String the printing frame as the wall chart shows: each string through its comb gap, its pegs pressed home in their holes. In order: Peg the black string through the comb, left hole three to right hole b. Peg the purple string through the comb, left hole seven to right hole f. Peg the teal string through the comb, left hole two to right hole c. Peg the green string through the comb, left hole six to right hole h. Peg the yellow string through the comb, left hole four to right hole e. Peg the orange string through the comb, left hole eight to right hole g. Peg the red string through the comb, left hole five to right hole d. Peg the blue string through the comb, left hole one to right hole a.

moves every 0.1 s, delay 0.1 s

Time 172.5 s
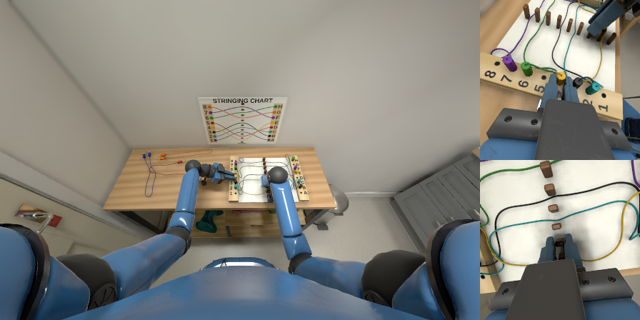C553 R537692353500594535600500500019e551655257 L493689364581558512514500401014e445650277

R500506501
R501506499
R501506498
R500505498
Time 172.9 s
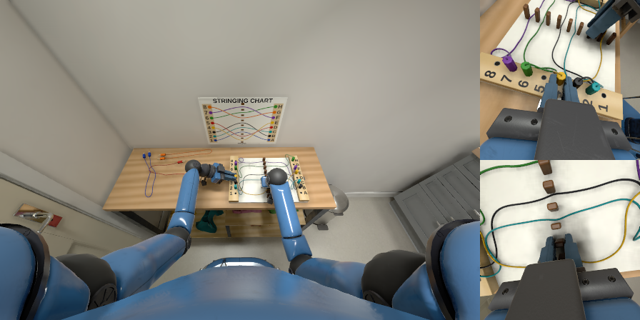C553 R537694353500594535600500500019e551655256 L493689364581558512514500401014e445650277

R500503497
R500502496
R500502494
R500501501 L500500501500500500500
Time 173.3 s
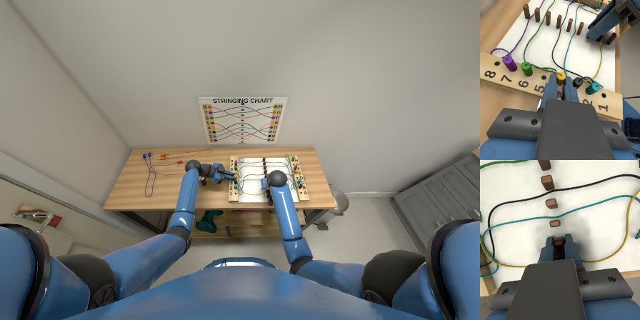C553 R537695352500593536600500500019e551655254 L493689364581557512514500401014e445650277

hold
hold
hold
R500500500
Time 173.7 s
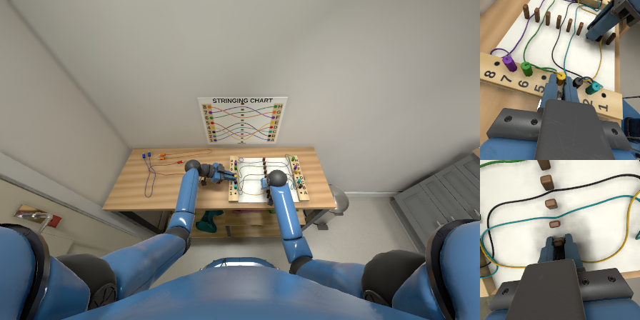C553 R537695352500594535600500500019e551655254 L493689363581557512514500401014e445650277

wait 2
R500501500
R499501500
R499500498
R499500496
R500500494
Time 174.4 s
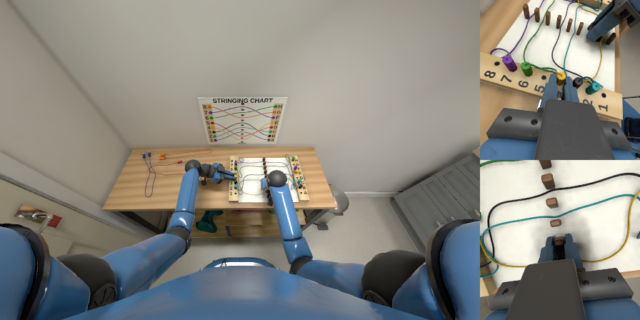C553 R537695351500594535600500500020e551655254 L493689363581557511514500401014e445650277

R500501492
R500501491
R500500491
R500500501 L500499500500500500500
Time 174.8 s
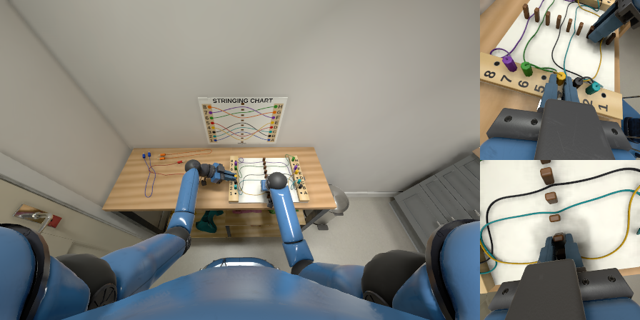C553 R537695349500594535600500500021e551656251 L493689363581557511514500401014e445650277

hold
hold
hold
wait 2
R500500500500500500500
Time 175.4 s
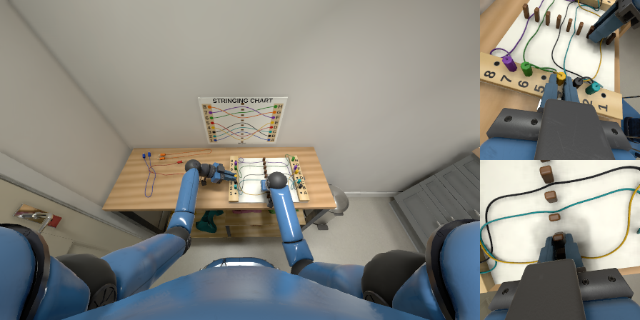C553 R536695349500594534600500500020e551656252 L493689363581558511514500401014e445650277

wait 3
R500500500500500500503
R499499501
R499499502
R499499502
R500500500
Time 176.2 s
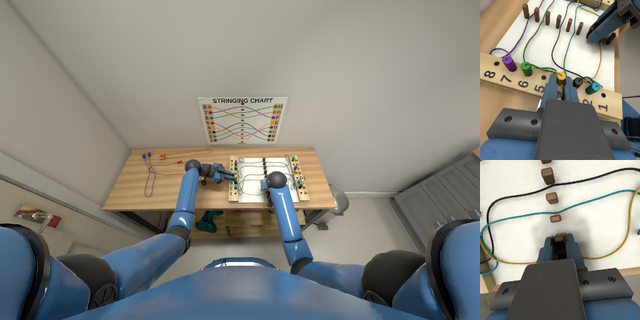C553 R536695350500594534600500500023e551655253 L493689363581558511514500401014e445650277

R500500497
R500500495501500501500
R500499494
R500499494500500500500
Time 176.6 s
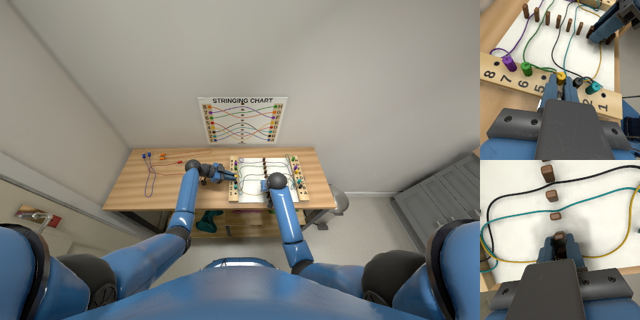C553 R536695348499594535600501500023e552656251 L493689363581558511514500401014e445650277

R500500494
R500500495
R500500497
hold
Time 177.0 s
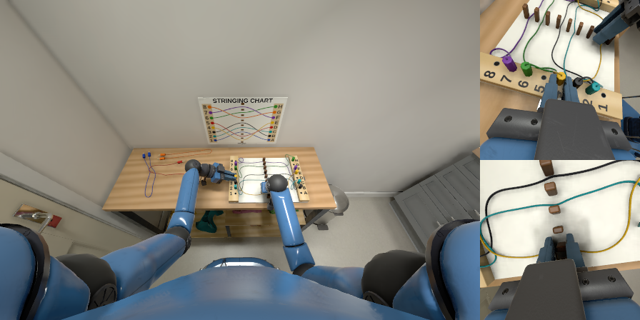C553 R536695346500594534600500500023e552656249 L493689363581558511514500401014e445650277

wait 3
R501499499
hold
R500499499
hold
hold
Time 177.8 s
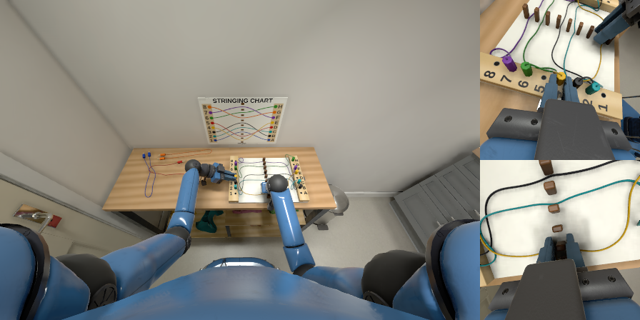C553 R536695346500594534600500500023e552656249 L493689363581558511514500401014e445650277

R500499500500500500507
R500493500499500500500
R500487500497500500500
R501483499494500500500
R501483496492500500500
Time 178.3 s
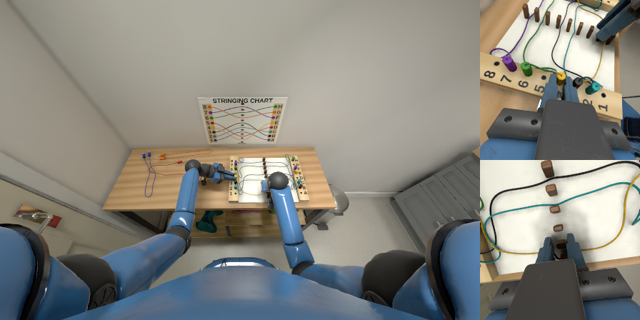C553 R536689346500596529600500500030e551655253 L493689363581558511514500401014e445650277

R500488492489500500500
R500495489487500499500
R500503490488500499500
R500510493490500500500
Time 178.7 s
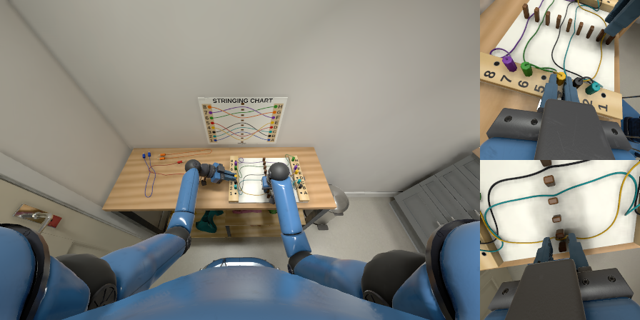C553 R536688342500599513600500500030e550655260 L493689363581558511514500401014e445650277

R500516496493500500500
R500517499495500500500
R500511499
hold
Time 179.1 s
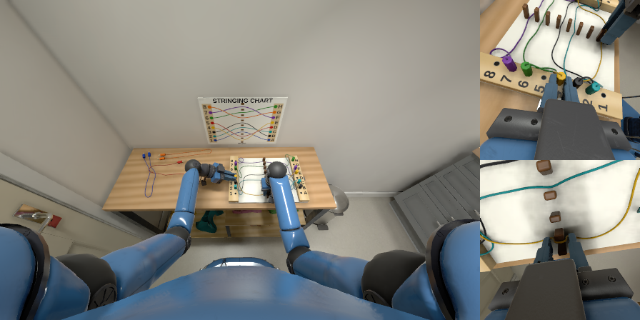C553 R536694341500600505600500500030e550654262 L493689363581558511514500401014e445650277

hold
hold
R500501500
R500503500
R500505500
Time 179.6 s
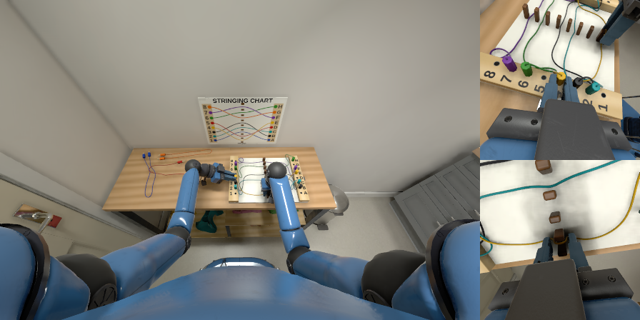C553 R536694341500600505600500500030e550654261 L493689363581558511514500401014e445650277

R500505500
R500504500
R500503500
R500503500
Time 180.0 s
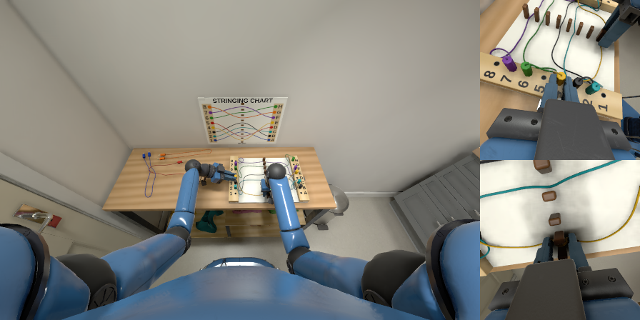C553 R536697341500600505600500500030e550654261 L493689363581558511514500401014e445650277

R500502499
R500503499
hold
R500500500 L500500500
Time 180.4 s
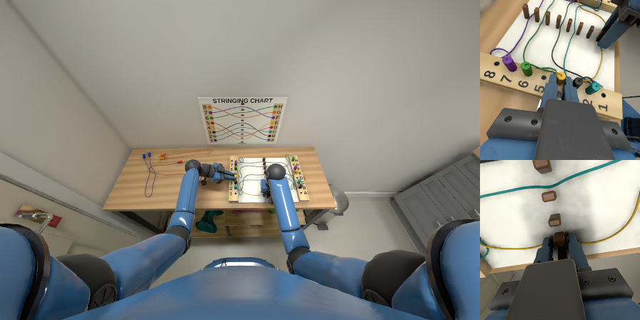C553 R536697341500600505600500500030e550654261 L493689363581558511514500401014e445650277

hold
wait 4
R500500499500500500519
hold
hold
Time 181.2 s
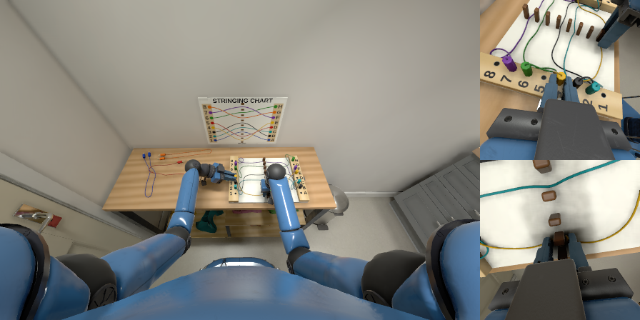C553 R536697341500600505600500500037e550654261 L493689363581557511514500401014e445650277

hold
hold
hold
R500500500500500500521
hold
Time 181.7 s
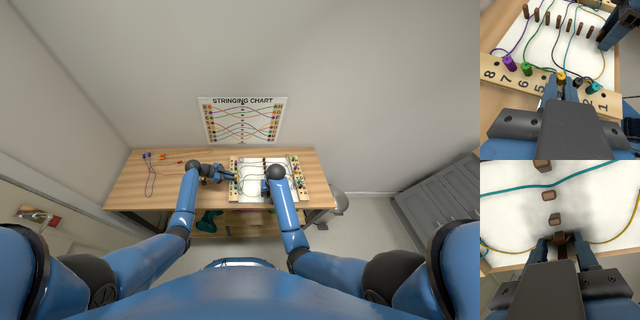C553 R536697341500600505600500500056e550654261 L493689363581557511514500401014e445650277

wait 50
L500499500
L500499500500500500510
L500499500500500500507
hold
hold
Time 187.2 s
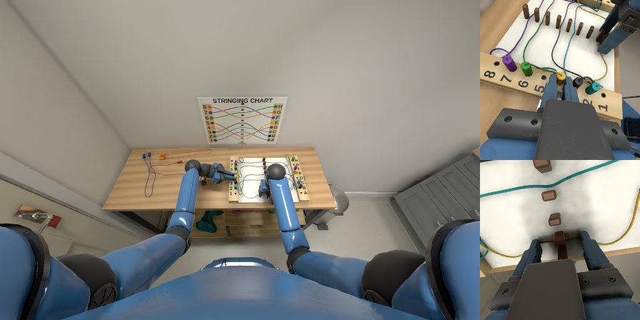C553 R536697341500600505600500500070e550654261 L493689363581557511514500401014e445650277

hold
hold
R501498500 L499499500
R502485500503499500500 L492493499
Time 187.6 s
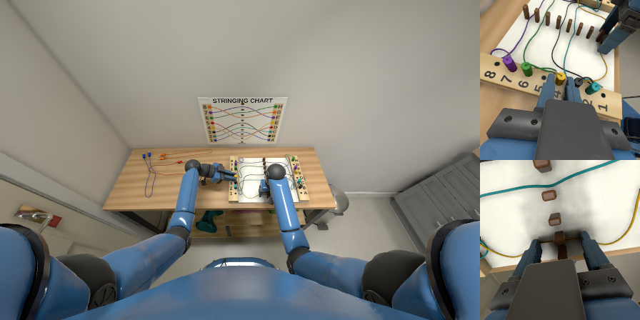C553 R536696341500600506600500500070e550654261 L492688363581557511514500401021e445650277

R504470500507498501500 L484486498500500501500
R507457498511496501500 L476476498500500502500
R510450496514494501500 L470468500500500505500
R516448495516491501500 L462467505499501510500
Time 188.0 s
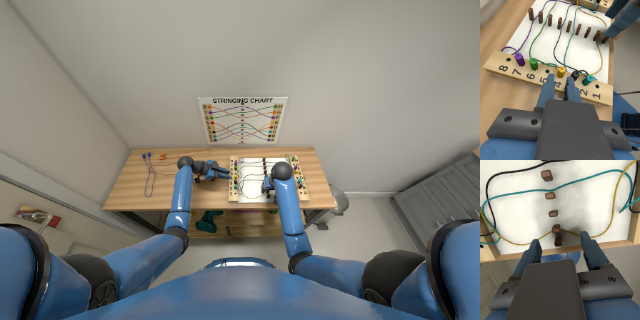C553 R539679340498598521600501506070e551655256 L483679363579561512514500401021e443650277

R522451494517486502500 L455470511497502515503
R528468493513482503500 L447479515497501518500
R532485493510479502500 L442488516498501517500
R531494493512479504500 L442495516498502509500
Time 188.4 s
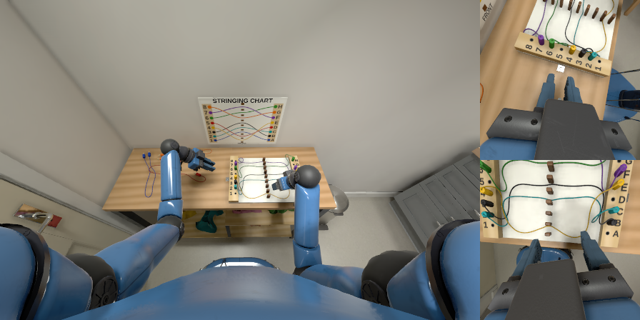C553 R551664337486591539595501532070e553656249 L460669369562578508512501401024e437644288

R528495493516481507500 L443499516
R524492494516483508500 L449508513498502506500
R522488494514484508500 L458516510496502515500
R519486495511487508500 L471519507495502523500
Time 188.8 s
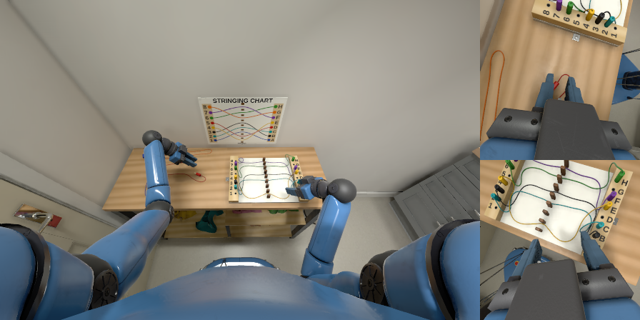C553 R563660334463577552582501557070e553656243 L438672375553585503510498400024e430637298

R516486497509491506500 L483518505494502529500
R509491499505495503500 L486512504495502532500
L484503504497502532500
L479493506499501532500
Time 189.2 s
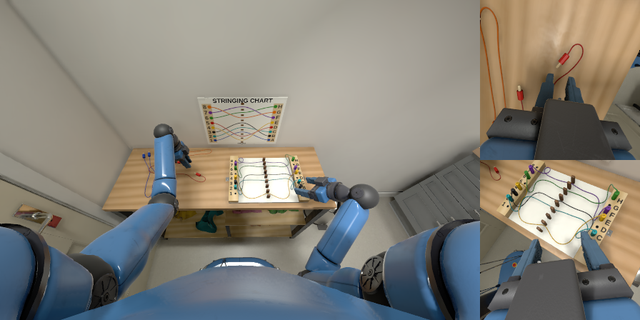C553 R566656333454570554576500565070e553656245 L429677377511599496508495400024e435634302

R499499499 L473486508500501530500
L463487511501501520500
L457492513502501510500
L458499512502501507500
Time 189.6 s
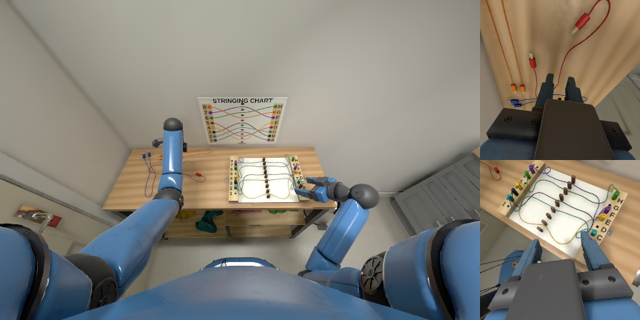C553 R566656333454571554577500564070e553656245 L414673382481598497508499400024e436631306

L465504509501501507500
L481503504500501505500
L495500501
R501500500
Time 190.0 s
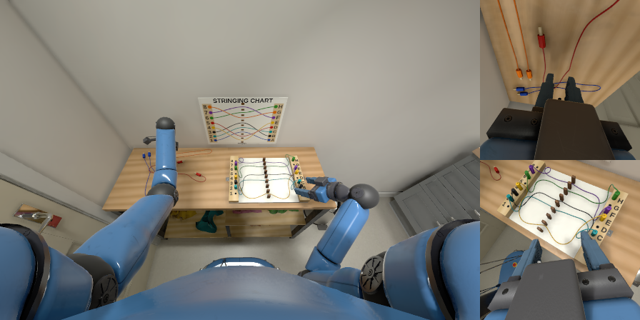C553 R567656333455571554577500564070e554656245 L405674384474597498507500400024e434629307

hold
L501500500
hold
L500501501
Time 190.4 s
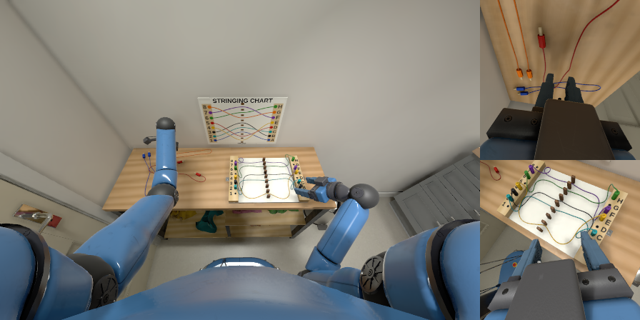C553 R566656333454571554577500564070e554656245 L405674384474596498507500400024e434629307

hold
hold
hold
B502501500
B507506500
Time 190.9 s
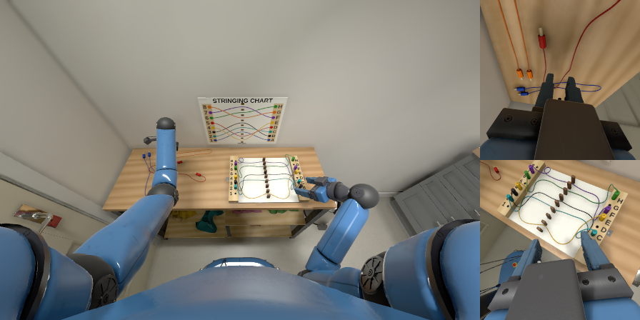C553 R566656333454571554577500564070e553656246 L405674384474596498507500400024e434629308

B515512500
B522517500
B527521500
B529523500
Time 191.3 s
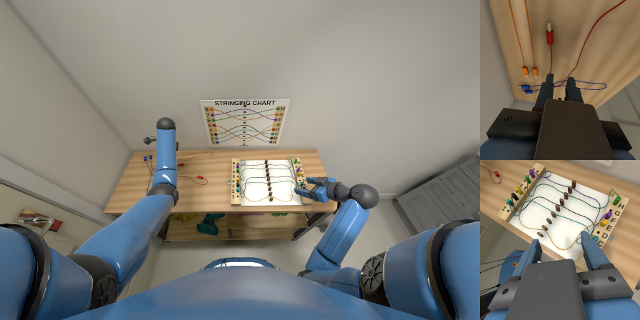C553 R566656333454571554577500564070e553656246 L405674384474596498507500400024e434629308

B530524500
B528522500
B525519500
B519514500
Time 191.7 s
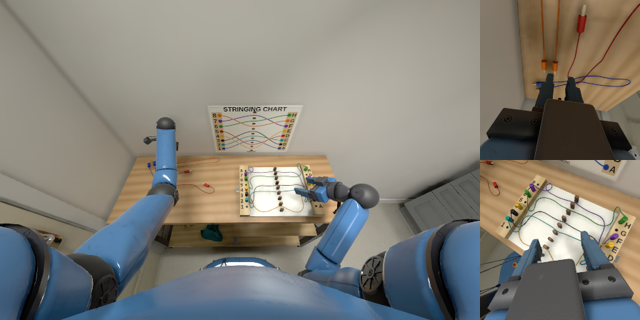C553 R567656333455571554577500564070e553656246 L405674384474597498507500400024e433629308

B512509500
hold
hold
L501498497500500501500 B500500500
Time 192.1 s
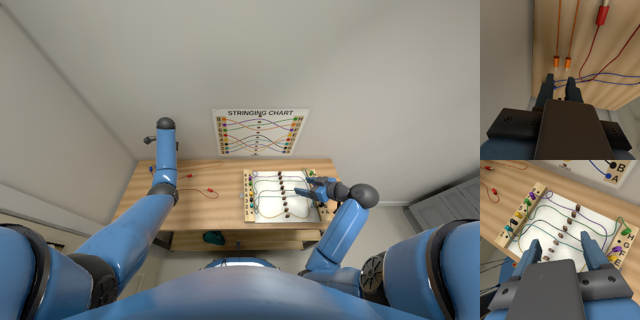C553 R567656333455571554577500564070e554656245 L405674384474597498507500400024e434629307

L496505500500501506500
L490514505499502512500
L486522507499503518500
L486524507499503520500
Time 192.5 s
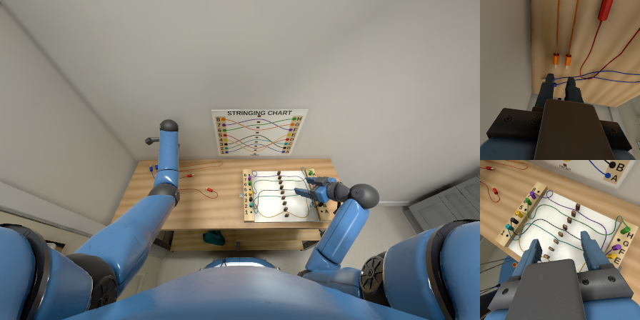C553 R567656333455571554577500564070e554656245 L401680386458591498505500400024e437629307

L490527504500502516500
L494528502501502511500
L497527500
L499524500
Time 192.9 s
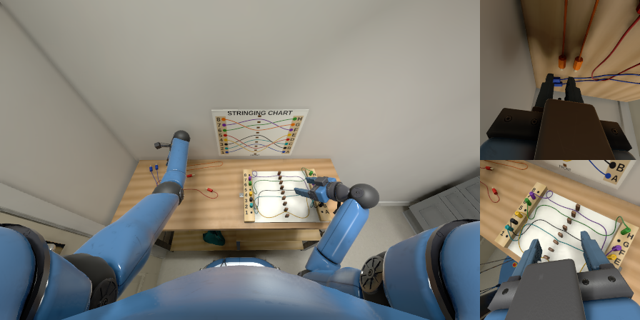C553 R566656333454571554577500564070e553656246 L398692387443582499502500400024e438628310

L499519501500500500500
L500513501
L501506500
hold
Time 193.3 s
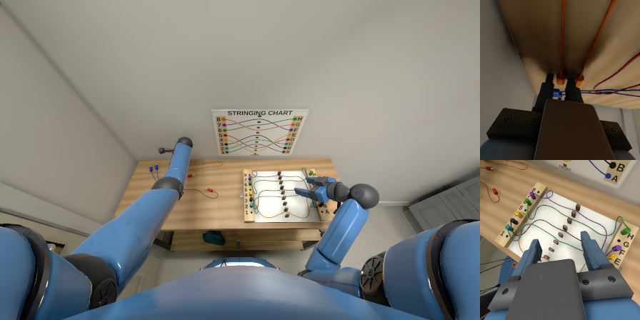C553 R567656333455571554577500564070e554656245 L398698387443582499502500400024e439625312

hold
hold
hold
hold
L500500500500500500476
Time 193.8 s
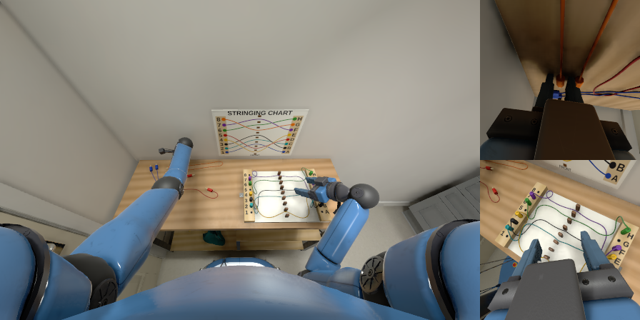C553 R566656333454571554577500564070e554656245 L398698387443582499502500400024e438625312

hold
hold
hold
hold
hold
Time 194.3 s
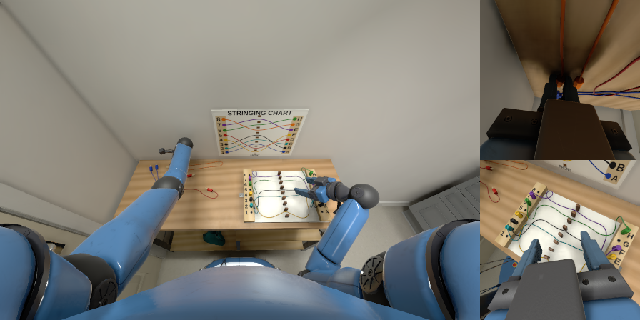C553 R566656333455571554577500564070e554656245 L398698387443582499502500400014e438625312

hold
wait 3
L499499499
hold
hold
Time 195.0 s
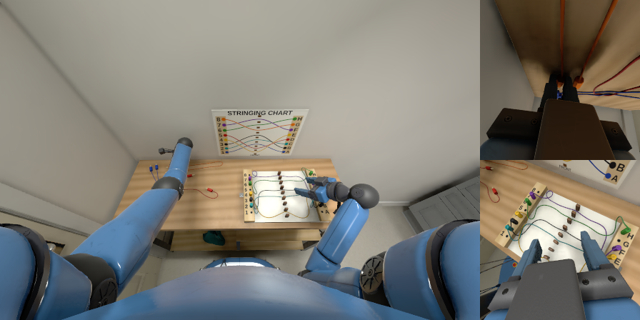C553 R566656333454571554577500564070e554656245 L397698387443582499502500400014e438625312

hold
R491499502500499500523 L500490498
R481499504501498500500 L500479495500499499500
R473498505501496501500 L501470489500498497500
R469497505501495501500 L502462483500498495500
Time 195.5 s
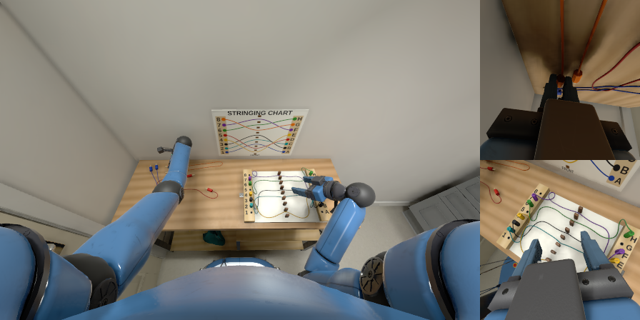C553 R561656334453570553575500566070e553656244 L397692385444583499503500400014e438631306

R467497506501496501500 L504454478500497493500
R465498506501496501500 L506448475501496492500
R464498507502495502500 L505445481505495493500
R465498507502495502500 L502444492509495493500
